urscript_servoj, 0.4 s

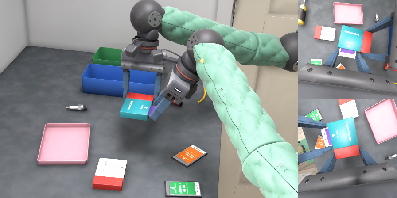R joints 32 4 -34 88 35 -104 126, 775 76 934, -3 26 -97, 100 9 0, 70. L joints 32 36 -55 115 20 -88 63, 717 131 939, 50 4 -87, 9 -100 1, 53. Torso joints 871. Camera 492 1126 1570, 21 -83 -51, -96 -27 4
servoj([0.5661, 0.0657, -0.6017, 1.5420, 0.6105, -1.8142, 2.2017]) # right
rq_move(94) # right
servoj([0.5635, 0.6230, -0.9526, 2.0077, 0.3508, -1.5361, 1.0945]) # left
rq_move(133) # left
set_torso([0.871])

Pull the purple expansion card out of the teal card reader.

servoj([0.5656, 0.0697, -0.6057, 1.5495, 0.6093, -1.8037, 2.2326]) # right
rq_move(116) # right
servoj([0.5546, 0.6263, -0.9522, 2.0264, 0.3542, -1.5491, 1.1018]) # left
rq_move(156) # left
set_torso([0.870])
